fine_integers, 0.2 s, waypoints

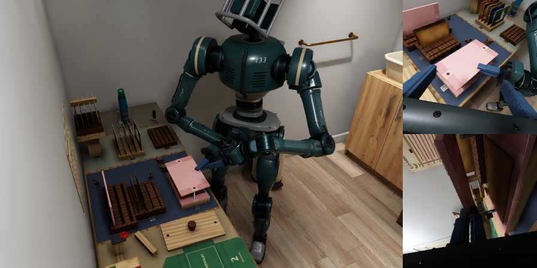R 371 -112 87, 95 -30 -7, -6 6 -100, 5. L 427 2 222, -7 -82 -57, -99 13 -6, 110. Base. Camera 1362 322 980, -77 -32 -55, -38 92 -1
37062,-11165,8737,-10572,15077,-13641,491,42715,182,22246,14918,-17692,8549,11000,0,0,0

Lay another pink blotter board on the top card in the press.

37156,-11195,8328,-10552,15044,-13823,38,42710,178,22260,14916,-17694,8550,11000,3,15,-1
